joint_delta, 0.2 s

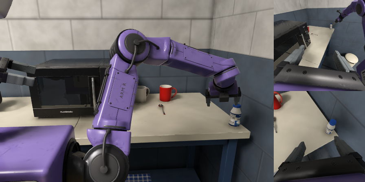R joints 150 6 -71 94 84 -57 114, 424 -693 150, 58 -34 -74, -35 -92 15, 94. L joints 142 67 82 131 117 42 -19, 372 33 288, 38 -86 -34, -92 -32 -22, 94. Torso joints 603. Camera -300 -292 423, 96 -6 -29, -7 -100 0

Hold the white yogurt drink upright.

R506543581517440725488500
